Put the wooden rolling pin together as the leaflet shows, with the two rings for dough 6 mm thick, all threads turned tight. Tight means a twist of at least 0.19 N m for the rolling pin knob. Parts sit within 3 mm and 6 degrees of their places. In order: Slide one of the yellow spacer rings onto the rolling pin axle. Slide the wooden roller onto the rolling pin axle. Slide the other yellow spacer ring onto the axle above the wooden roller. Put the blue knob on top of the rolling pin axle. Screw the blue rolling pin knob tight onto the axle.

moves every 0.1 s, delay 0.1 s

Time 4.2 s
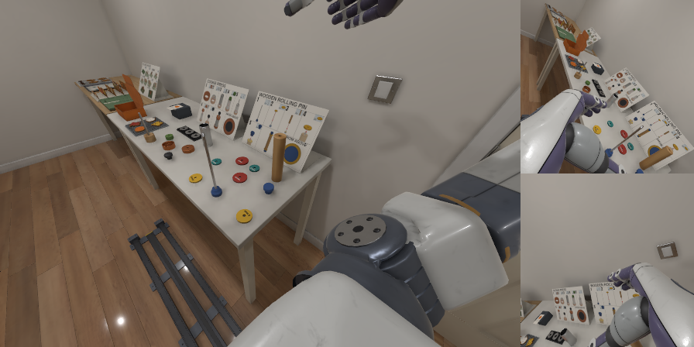C540 R520494340435540565566487574096t515488623i521606624m504606625r487607622l472604602e607517296 L403532293576529559562498421096t515512623i521394624m504394625r487393622l472396602e381592206 E454540

hold
R500499500 L500499500
R500495500e500495500 L500495500e500495500
R500490500e500490500 L500490500e500490500
R500485500e500485500 L500486500e500485500
R500482500e500482500 L500482500e500482500
R500477500e500478499 L500477500e499477501
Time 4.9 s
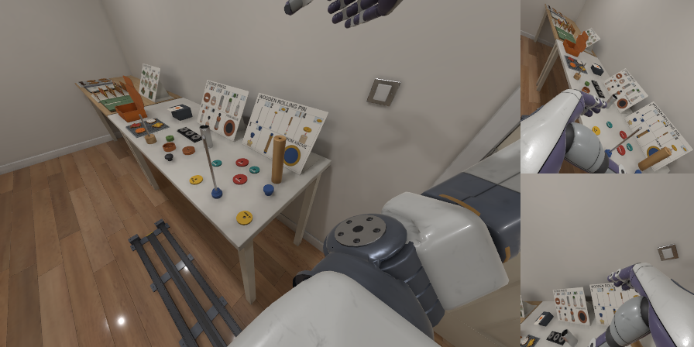C540 R520493340435540565566487574096t515488623i521606624m504606625r487607622l472604602e607516296 L403531293576529559562498421096t515512623i521394624m504394625r487393622l472396602e381590206 E454540

R500473500e499475498 L500472500e498474502
R500475500e499476499 L500475500e499475501
R500476500e500477500 L500476500e500476501
R500478500e500478501 L500478500e500478500
R500477500e500478500 L500477500e500477500
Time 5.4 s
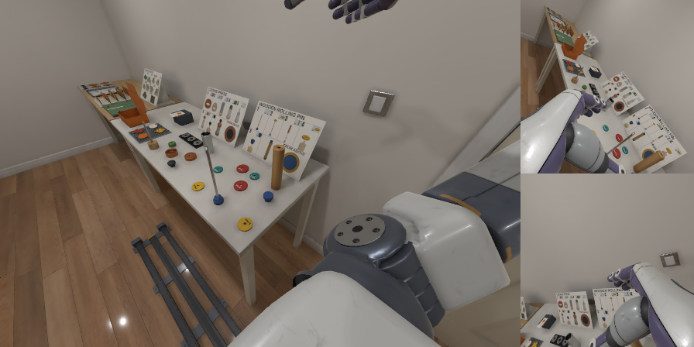C540 R520492340435540565566487574096t515488623i521606624m504606625r487607622l472604602e607515295 L403530293576529558562498421096t515512623i521394624m504394625r487393622l472396602e381589206 E454540

R500479500e500479500 L500479500e500479499
R500480500e500479500 L500479500e500479500
R500479500e500479500 L500479500e500479500
R500478500e500479500 L500479500e500479500
R500479500e500479500 L500479500e500479500
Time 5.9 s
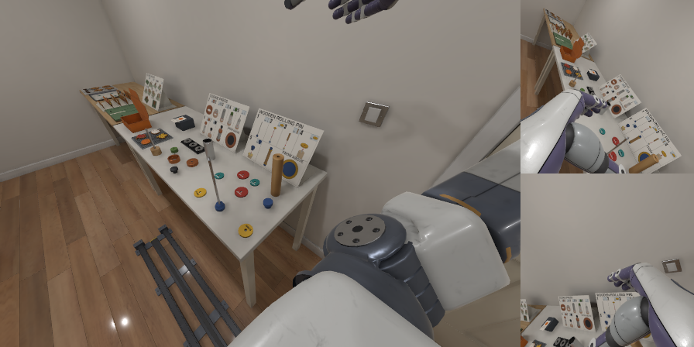C540 R520492340435540565566487574096t515488623i521606624m504606625r487607622l472604602e607515295 L403530293576529559562498421096t515512623i521394624m504394625r487393622l472396602e381589206 E454540

R500480500e500479500 L500479500e500479500
R500480500e501479500 L500479500e501479500
R500478500e500478500 L500478500e500478500
R500478500e500478500 L500478500e500479500
R500477500e500478500 L500478500e500478500
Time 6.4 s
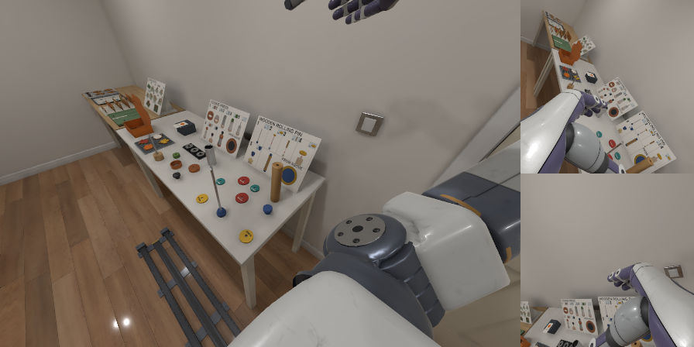C540 R520492340435540565566487574096t515488623i521606624m504606625r487607622l472604602e607515295 L403530293576529559562498421096t515512623i521394624m504394625r487393622l472396602e381589206 E454540

R500478500e500478501 L500479500e500479500
R500479500e500479500 L500479500e500479500
R500481500e500480500 L500480500e500480499
R500479500e500479500 L500478500e500478500
R500479500e500479501 L500479500e500479500
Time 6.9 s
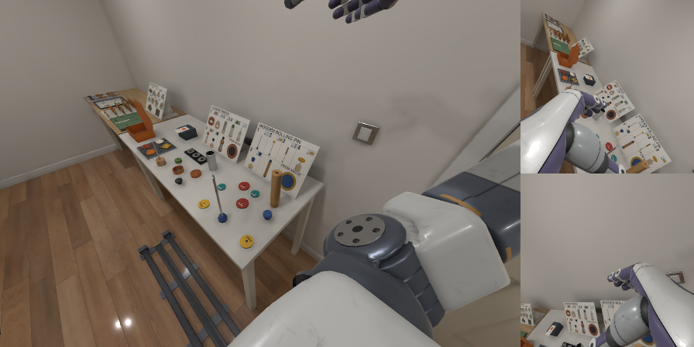C540 R520492340435540565566487574096t515488623i521606624m504606625r487607622l472604602e607515295 L403530293576529559562498421096t515512623i521394624m504394625r487393622l472396602e381589206 E454540

R500479500e500479500 L500479500e500479500
R500480500e500479500 L500480500e500480500
R500478500e500478500 L500479500e500479500
R500479500e500479500 L500479500e500479500
R500481500e501480501 L500481500e501480499
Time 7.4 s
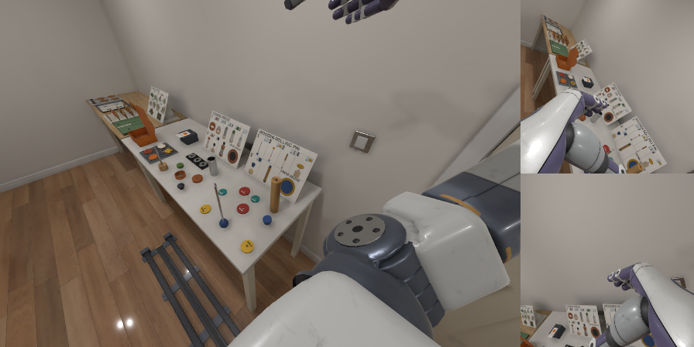C540 R520492340435540565566487574096t515488623i521606624m504606625r487607622l472604602e607516295 L403530293576529559562498421096t515512623i521394624m504394625r487393622l472396602e381590206 E454540

R500486500e502482502 L500485500e502484497
R500490500e501488502 L500490500
R500495500
hold
hold
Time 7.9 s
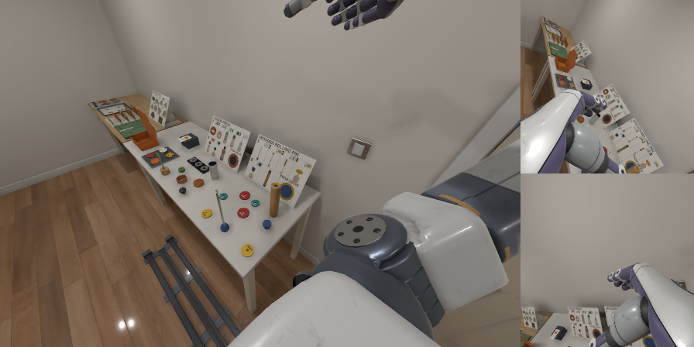C540 R520494340435540565566487574096t515488623i521606624m504606625r487607622l472604602e607517296 L403532293576529559562498421096t515512623i521394624m504394625r487393622l472396602e381592206 E454540

hold
hold
hold
B501500499
B503500494
B506500488
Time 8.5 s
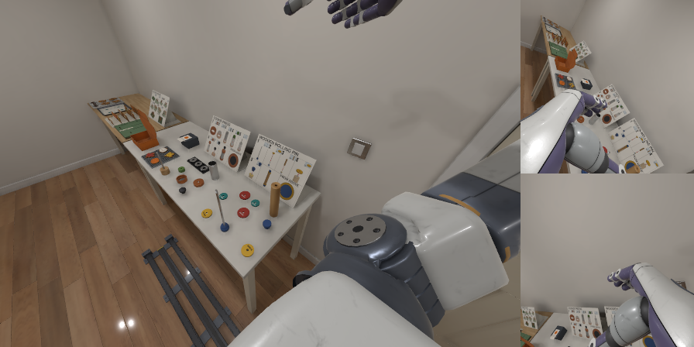C540 R520494340435540565566487574096t515488623i521606624m504606625r487607622l472604602e607517296 L403531293576529559562498421096t515512623i521394624m504394625r487393622l472396602e381592207 E454540

B510500480
B514501473
B518501466
B522501460
B526502454
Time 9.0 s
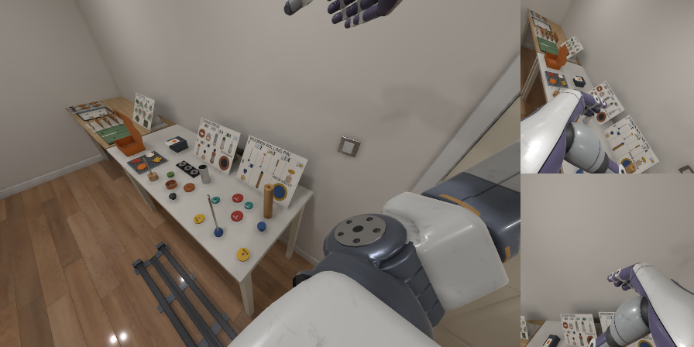C540 R520493340435540565566487574096t515488623i521606624m504606625r487607622l472604602e607517295 L403531293576529559562498421096t515512623i521394624m504394625r487393622l472396602e380592209 E454540

B530504447
B534506441
B537508437
B541510432
B544513428
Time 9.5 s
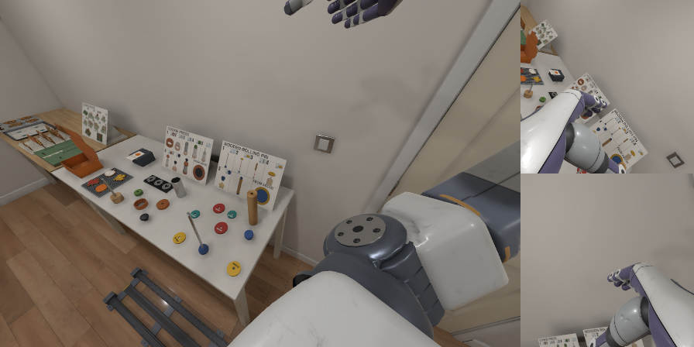C540 R520494340435540565566487574096t515488623i521606624m504606625r487607622l472604602e607517295 L403531293576529558561498421096t515512623i521394624m504394625r487393622l472396602e379592210 E454540

B547517424
B548521422
R499500500 B550525419
B551529415
B550532415
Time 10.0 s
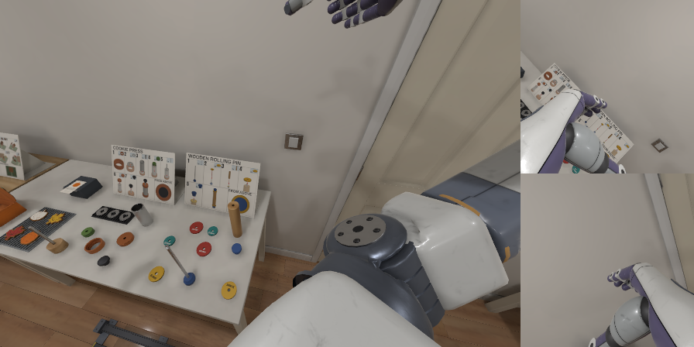C540 R520494340435540565566487574096t515488623i521606624m504606625r487607622l472604602e606517293 L403531293576529558561498421096t515512623i521394624m504394625r487393622l472396602e378592210 E454540

B549536413
B546540414
B543542414
B541544414
B536546417
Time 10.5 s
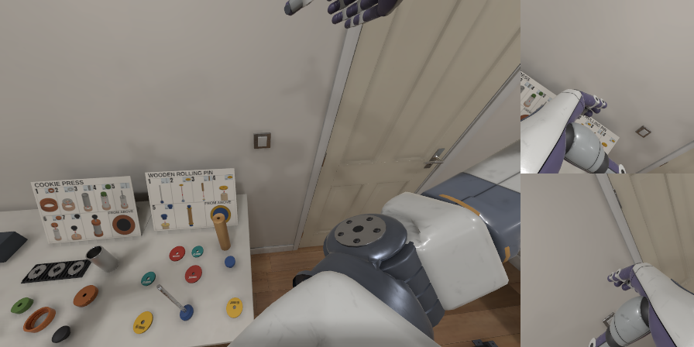C540 R520494340435540565566487574096t515488623i521606624m504606625r487607622l472604602e607517292 L403532293576529558561498421096t515512623i521394624m504394625r487393622l472396602e378591209 E454540

B532547418
B528546421
B524545424
B520543428
B516540432
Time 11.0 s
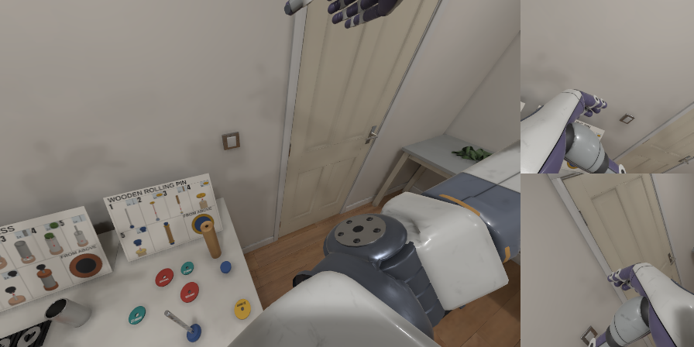C540 R520494340435540565566487574096t515488623i521606624m504606625r487607622l472604602e607517292 L403532293576529558561498421096t515512623i521394624m504394625r487393622l472396602e379591208 E454540

B512537437
B509533442
B507530448
B505526454
B503522460
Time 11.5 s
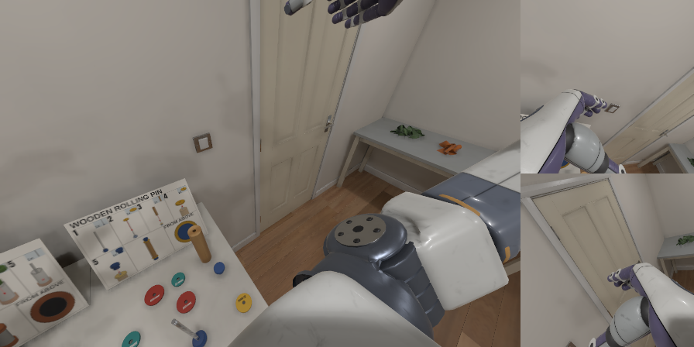C540 R520494340435540565566487574096t515488623i521606624m504606625r487607622l472604602e607517294 L403531293576529558561498421096t515512623i521394624m504394625r487393622l472396602e380592207 E454540

B502518467
B501514474
B500511481
B500507487
hold
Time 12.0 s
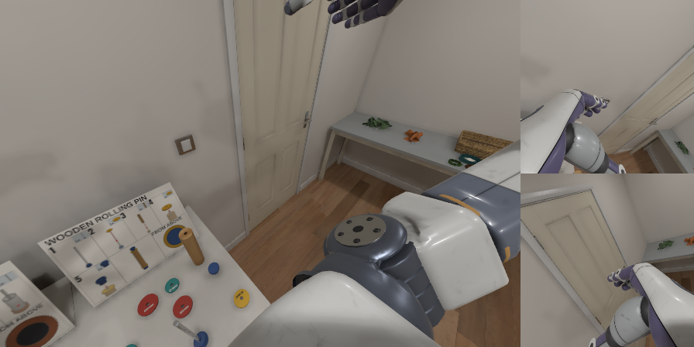C540 R520494340435540565566487574096t515488623i521606624m504606625r487607622l472604602e607517295 L403531293576529558561498421096t515512623i521394624m504394625r487393622l472396602e381592206 E454540

hold
hold
hold
hold
hold
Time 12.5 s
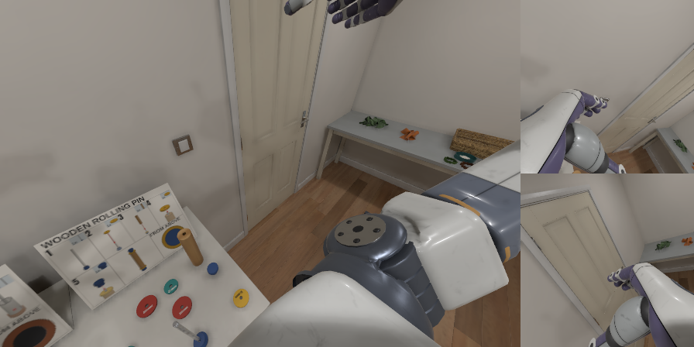C540 R520494340435540565566487574096t515488623i521606624m504606625r487607622l472604602e607517295 L403531293576529559562498421096t515512623i521394624m504394625r487393622l472396602e381591205 E454540

hold
hold
hold
E501500
E515505
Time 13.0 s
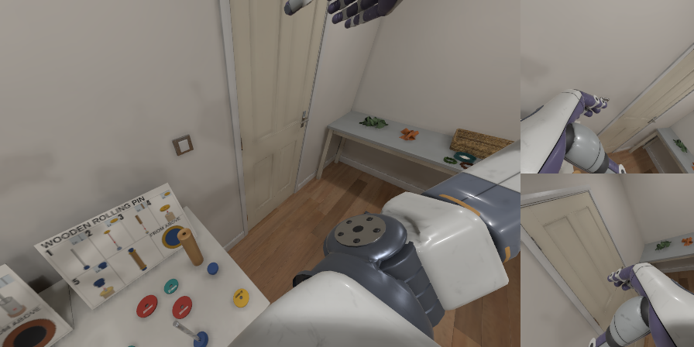C540 R521494340435540565566487574096t515488623i521606624m504606625r487607622l472604602e607517296 L403531293576529558561498421096t515512623i521394624m504394625r487393622l472396602e381592206 E454540

E543514
E578524
E608534
E625539
E625539
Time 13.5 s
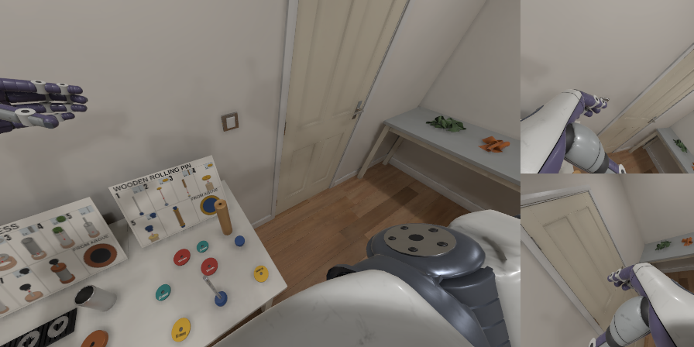C547 R562491325466540585590487542096t515488623i521606624m504606625r487607622l472604602e625514250 L435529327593529524526498403096t515512623i521394624m504394625r487393622l472396602e382589255 E477547

E608534
E576524
hold
hold
hold
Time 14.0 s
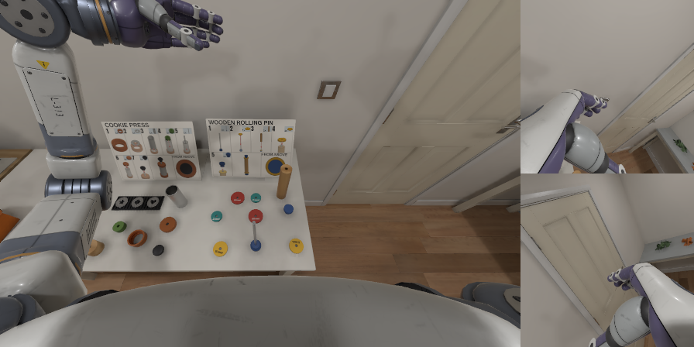C555 R594489295501540592599487504096t515488623i521606624m504606625r487607622l472604602e623512202 L478526346595529487487498401096t515512623i521394624m504394625r487393622l472396602e401586300 E500554

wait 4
Lm500501500
Li498500500m500515500r500508501l500501501
Li496500500m500547485r500538496l502520507
Li495500500m501555465r502563471l505552498
Lm502542453r502554450l507563471
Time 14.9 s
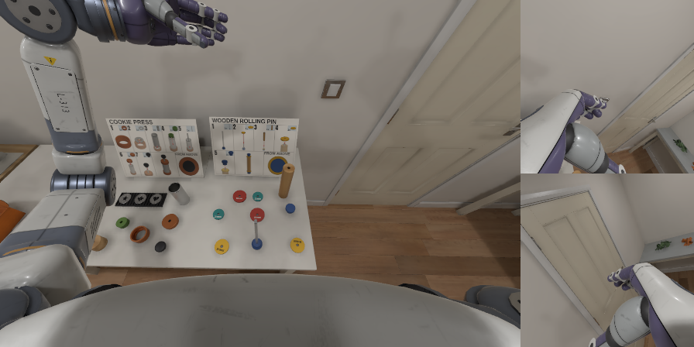C555 R594488294502540592599487504096t515488623i521606624m504606625r487607622l472604602e623512201 L479526346595529486486498401086t515512623i518395624m504427619r487418621l473408607e401586301 E500554

Li498500500m502518464r502527451l505542452
Lr501505472
Ll500500482
hold
R500504504498498500500 L501502499496501497500t500489501i500511501m500500499r500500499l501499498
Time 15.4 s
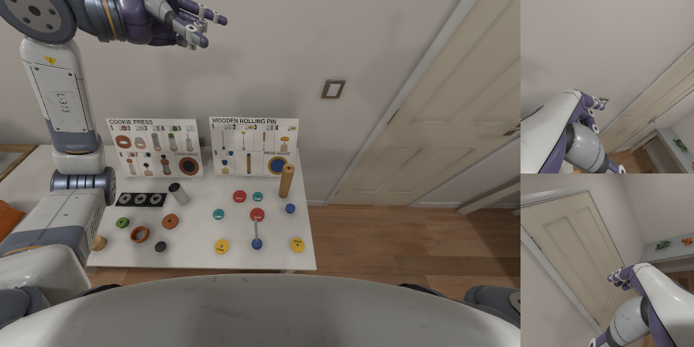C555 R594488294502540592599487504096t515488623i521606624m504606625r487607622l472604602e623512201 L479526346595529486486498401072t515512623i516395624m506456575r490460567l478462561e401586301 E500554

R501511512495495499500 L502504496490503492500
R502523524491491497500 L504509492479505485500t500487501i500513500
R503537538485486495500 L506515489467508477500t500490496i499508497
R502548546482482494500 L506519488458510471500t500494498i499507495
R500553547481480494500 L504519489455510469500t500495495e521546476
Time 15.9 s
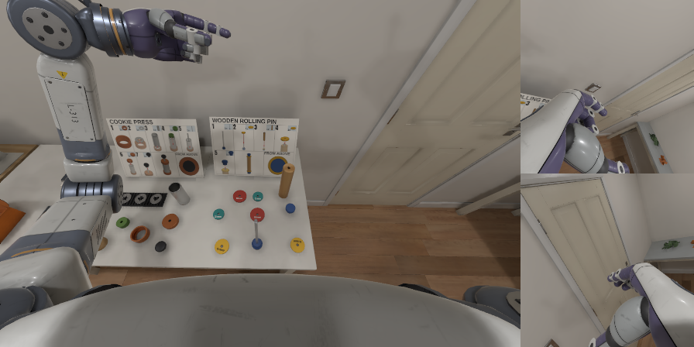C555 R595500305491554584597484521096t515488623i521606624m504606625r487607622l472604602e630517211 L480529342596498474474470408047t515495623i515412623m506456574r490460566l479461560e405598296 E500554

R496556543482479495500 L500518492453509469500t500497502i500503501r500500499l500500499e521544472
R492558538483478495500 L495518494452509470500t500500499i500500499l500501500e519541469
R488559533485477495500 L492519497451509472500t499500498e516536466
R484561530486477495500 L490521500451509473500e514533464
R481563527488476496500 L489524504450508473500e512530462
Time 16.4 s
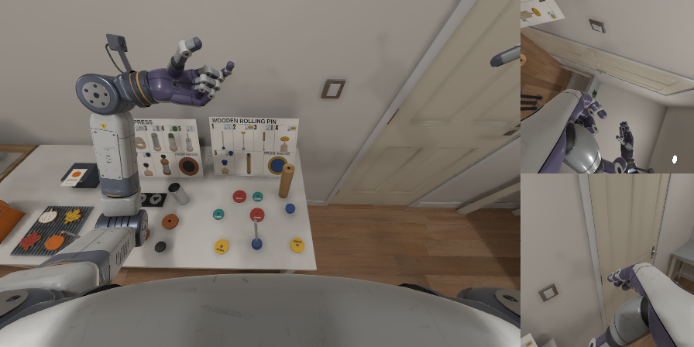C555 R590529324470577556580488559096t515488623i521606624m504606625r487607622l472604602e638530228 L478536339574434491437435458043t515493620i515414620m506456574r490460566l479461560e414618280 E500554

R479564523489476497500e508530524 L487527507450507474500t500500499e509527461
R476563518490476498500e504520516 L487531508450507474500
R474562512491477498500e503519515 L486534508450507474500
R469562507493476499500e503527518 L485539507450506474500
R466562503494475500500e502531520 L485543508449505474500
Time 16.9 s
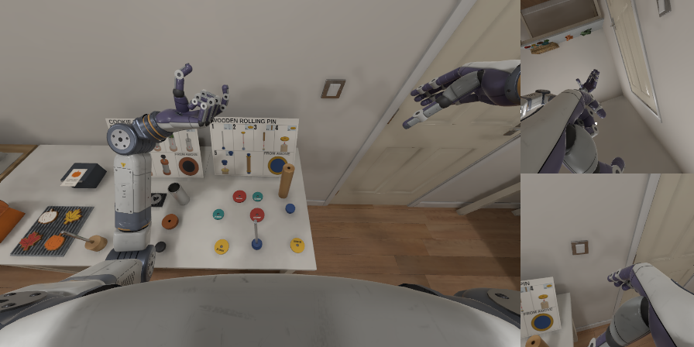C555 R578561332457586526548498588096t515488623i521606624m504606625r487607622l472604602e641544238 L470551345542424550409461516043t515493619i515414620m506456574r490460566l479461560e417629260 E500554

R465560500495476500500 L487548507450505474500
R463559496497476501500 L488552505449504474500
R459557491498476503500 L488556501449503474500
R457553486500476504500e494544512 L489558496450502474500
R454549482501477505500e492546511 L490561491451500474500
